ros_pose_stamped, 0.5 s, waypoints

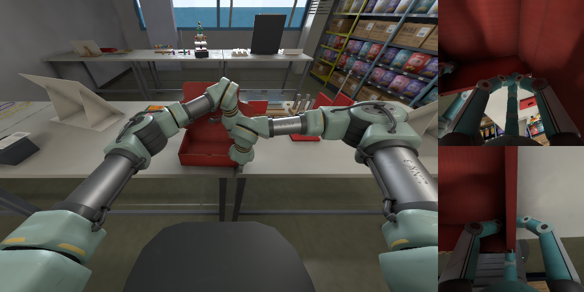R 518 -87 18, 25 -2 -97, -52 -85 -12, 9, tips 0 -14 145, 12 6 145, -10 3 144. L 636 -84 88, 24 -27 -93, 90 42 11, 0, tips 0 8 148, 0 -3 144, -10 -2 148. Base. Head 0 42. Camera 110 0 507, 73 0 -68, 0 -100 0
right_pose: {position: {x: 0.5183, y: -0.0866, z: 0.0184}, orientation: {x: -0.952, y: 0.276, z: -0.125, w: 0.027}}
right_gripper: {position: 0.0094}
right_thumb: {thumb_x: 0.0000, thumb_y: -0.0138, thumb_z: 0.1445}
right_index: {index_x: 0.0121, index_y: 0.0059, index_z: 0.1448}
right_middle: {middle_x: -0.0103, middle_y: 0.0034, middle_z: 0.1441}
left_pose: {position: {x: 0.6360, y: -0.0843, z: 0.0883}, orientation: {x: 0.535, y: 0.825, z: -0.047, w: 0.175}}
left_gripper: {position: 0.0000}
left_thumb: {thumb_x: 0.0000, thumb_y: 0.0078, thumb_z: 0.1475}
left_index: {index_x: 0.0002, index_y: -0.0031, index_z: 0.1438}
left_middle: {middle_x: -0.0100, middle_y: -0.0020, middle_z: 0.1483}
base: {forward: 0.0000, left: 0.0000, turn_left: 0.000}
head: {pan: 0.000, tilt: 0.742}

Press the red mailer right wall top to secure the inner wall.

right_pose: {position: {x: 0.5183, y: -0.0866, z: 0.0184}, orientation: {x: -0.953, y: 0.275, z: -0.127, w: 0.029}}
right_gripper: {position: 0.0332}
right_thumb: {thumb_x: 0.0000, thumb_y: -0.0267, thumb_z: 0.1461}
right_index: {index_x: 0.0202, index_y: 0.0109, index_z: 0.1462}
right_middle: {middle_x: -0.0207, middle_y: 0.0116, middle_z: 0.1461}
left_pose: {position: {x: 0.6360, y: -0.0843, z: 0.0863}, orientation: {x: 0.535, y: 0.825, z: -0.046, w: 0.176}}
left_thumb: {thumb_x: 0.0000, thumb_y: 0.0002, thumb_z: 0.1440}
left_index: {index_x: -0.0021, index_y: 0.0010, index_z: 0.1425}
left_middle: {middle_x: 0.0023, middle_y: 0.0012, middle_z: 0.1421}
base: {forward: -0.0002, left: 0.0007, turn_left: 0.000}
